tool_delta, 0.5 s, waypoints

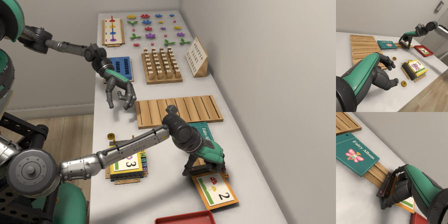R 121 690 605, -3 100 0, 96 3 28, 72, tips 15 -12 123, 15 105 123, 6 44 75, -10 41 66, -22 39 59. L -156 638 840, -3 57 -82, -100 -1 3, 33, tips 15 -23 124, 24 -71 126, 7 -71 125, -10 -41 66, -22 -39 60. Base. Camera 719, 1 62 78, 100 -2 0

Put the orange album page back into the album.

R500504500497500500501t500501500i500500500m500500500r500500500l500500500 L500500500500500500501t500500500i500500500m500500500r500500499l500500500 B500500500
